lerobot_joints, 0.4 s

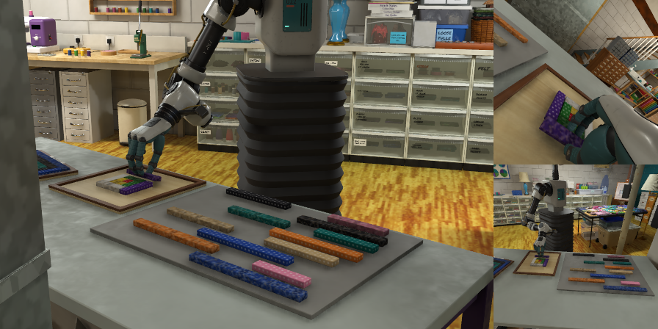R joints -14 29 110 -17 -68 66, 388 -455 874, 16 -19 -97, 65 -72 24, 18, tips 15 30 124, 24 62 125, 6 63 125, -10 41 58, -22 41 52. Torso joints 399. Base. Camera 1923 -396 1316, -95 13 -27, 13 99 0
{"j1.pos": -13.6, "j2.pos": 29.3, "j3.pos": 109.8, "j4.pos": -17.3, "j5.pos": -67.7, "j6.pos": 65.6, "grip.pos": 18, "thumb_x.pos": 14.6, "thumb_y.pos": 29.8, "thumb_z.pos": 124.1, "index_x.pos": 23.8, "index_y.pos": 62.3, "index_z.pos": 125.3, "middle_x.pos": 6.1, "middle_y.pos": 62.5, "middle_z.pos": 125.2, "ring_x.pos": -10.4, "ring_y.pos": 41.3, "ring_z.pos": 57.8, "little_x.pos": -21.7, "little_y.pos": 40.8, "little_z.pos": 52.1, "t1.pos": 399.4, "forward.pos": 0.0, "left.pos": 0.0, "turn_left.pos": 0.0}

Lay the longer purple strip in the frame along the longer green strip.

{"j1.pos": -13.4, "j2.pos": 28.2, "j3.pos": 107.6, "j4.pos": -20.4, "j5.pos": -65.0, "j6.pos": 66.5, "grip.pos": 3, "thumb_x.pos": 15.9, "thumb_y.pos": 38.0, "thumb_z.pos": 121.7, "index_x.pos": 23.1, "index_y.pos": 57.9, "index_z.pos": 124.0, "middle_x.pos": 5.9, "middle_y.pos": 59.3, "middle_z.pos": 124.1, "ring_x.pos": -10.6, "ring_y.pos": 41.5, "ring_z.pos": 57.6, "little_x.pos": -21.3, "little_y.pos": 40.8, "little_z.pos": 52.0, "t1.pos": 399.4, "forward.pos": 0.0, "left.pos": 0.0, "turn_left.pos": 0.0}
